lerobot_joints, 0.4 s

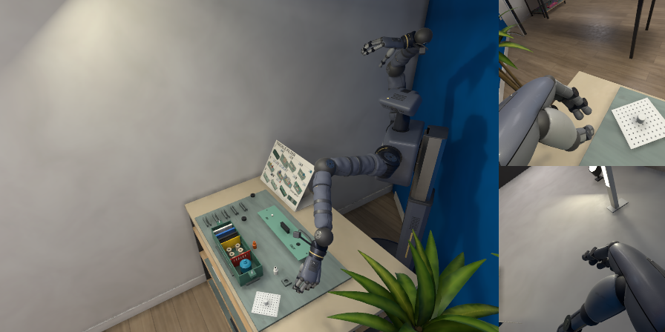R joints 163 12 -53 73 87 -104 36, 222 10 825, 68 7 -73, 59 54 60, 96, tips 15 -12 123, 21 106 124, 4 106 125, -13 107 122, -28 104 102. L joints 112 45 108 78 -69 -32 -29, 242 864 162, 40 14 -90, 33 -95 0, 14, tips 15 -33 124, 24 -62 126, 7 -62 126, -10 -40 66, -22 -39 59. Torso joints 694. Base. Camera -79 1559 1219, 48 -69 -53, -85 -52 -10
{"right_j1.pos": 163.0, "right_j2.pos": 12.2, "right_j3.pos": -53.4, "right_j4.pos": 73.0, "right_j5.pos": 87.5, "right_j6.pos": -103.8, "right_j7.pos": 35.7, "right_grip.pos": 100, "right_thumb_x.pos": 14.9, "right_thumb_y.pos": -12.1, "right_thumb_z.pos": 123.1, "right_index_x.pos": 21.1, "right_index_y.pos": 105.6, "right_index_z.pos": 124.2, "right_middle_x.pos": 3.9, "right_middle_y.pos": 106.3, "right_middle_z.pos": 125.3, "right_ring_x.pos": -12.5, "right_ring_y.pos": 106.7, "right_ring_z.pos": 121.6, "right_little_x.pos": -28.1, "right_little_y.pos": 104.4, "right_little_z.pos": 102.2, "left_j1.pos": 111.8, "left_j2.pos": 44.6, "left_j3.pos": 108.2, "left_j4.pos": 77.6, "left_j5.pos": -68.6, "left_j6.pos": -32.2, "left_j7.pos": -29.4, "left_grip.pos": 15, "left_thumb_x.pos": 14.9, "left_thumb_y.pos": -32.7, "left_thumb_z.pos": 124.4, "left_index_x.pos": 23.9, "left_index_y.pos": -61.7, "left_index_z.pos": 125.9, "left_middle_x.pos": 6.9, "left_middle_y.pos": -61.7, "left_middle_z.pos": 125.7, "left_ring_x.pos": -9.8, "left_ring_y.pos": -40.1, "left_ring_z.pos": 65.7, "left_little_x.pos": -21.6, "left_little_y.pos": -38.8, "left_little_z.pos": 59.5, "t1.pos": 693.8, "forward.pos": 0.0, "left.pos": 0.0, "turn_left.pos": 0.0}

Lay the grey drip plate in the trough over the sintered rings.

{"right_j1.pos": 161.9, "right_j2.pos": 12.5, "right_j3.pos": -53.7, "right_j4.pos": 73.4, "right_j5.pos": 87.2, "right_j6.pos": -103.3, "right_j7.pos": 35.4, "right_grip.pos": 100, "right_thumb_x.pos": 14.9, "right_thumb_y.pos": -12.0, "right_thumb_z.pos": 123.1, "right_index_x.pos": 21.1, "right_index_y.pos": 105.6, "right_index_z.pos": 124.3, "right_middle_x.pos": 3.9, "right_middle_y.pos": 106.3, "right_middle_z.pos": 125.3, "right_ring_x.pos": -12.6, "right_ring_y.pos": 106.7, "right_ring_z.pos": 121.6, "right_little_x.pos": -28.2, "right_little_y.pos": 104.3, "right_little_z.pos": 102.2, "left_j1.pos": 111.2, "left_j2.pos": 43.9, "left_j3.pos": 108.9, "left_j4.pos": 77.2, "left_j5.pos": -69.6, "left_j6.pos": -31.2, "left_j7.pos": -27.9, "left_grip.pos": 15, "left_thumb_x.pos": 15.0, "left_thumb_y.pos": -32.9, "left_thumb_z.pos": 124.5, "left_index_x.pos": 23.9, "left_index_y.pos": -61.6, "left_index_z.pos": 125.9, "left_middle_x.pos": 6.8, "left_middle_y.pos": -61.7, "left_middle_z.pos": 125.7, "left_ring_x.pos": -9.9, "left_ring_y.pos": -40.1, "left_ring_z.pos": 65.0, "left_little_x.pos": -21.1, "left_little_y.pos": -39.1, "left_little_z.pos": 59.5, "t1.pos": 693.8, "forward.pos": 31.3, "left.pos": 0.7, "turn_left.pos": 1.6}
